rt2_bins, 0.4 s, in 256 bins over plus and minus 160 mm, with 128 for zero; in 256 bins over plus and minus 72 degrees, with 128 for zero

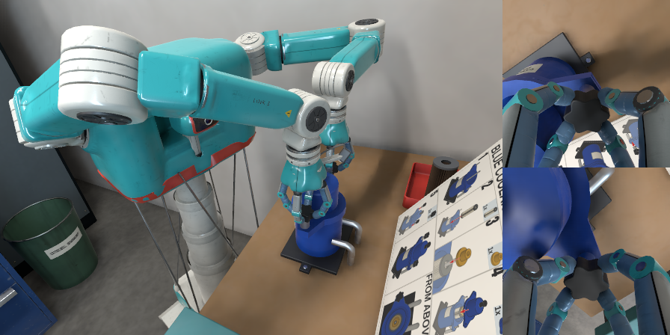R 426 20 182, 0 0 -100, 34 -94 0, 30, tips 0 -21 123, 23 0 123, 0 22 123, -23 0 123. L 377 188 181, 0 0 -100, -49 87 0, 31, tips 0 23 122, 23 0 123, 0 -22 122, -23 0 122. Base. Camera 713 -342 596, -64 54 -54, 69 71 -12

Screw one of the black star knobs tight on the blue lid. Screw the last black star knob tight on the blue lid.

0 128 128 128 128 128 128 178 128 114 132 145 128 134 127 146 134 110 128 134 128 128 128 128 128 128 176 128 138 131 141 127 132 128 116 131 115 127 131 128 128 128
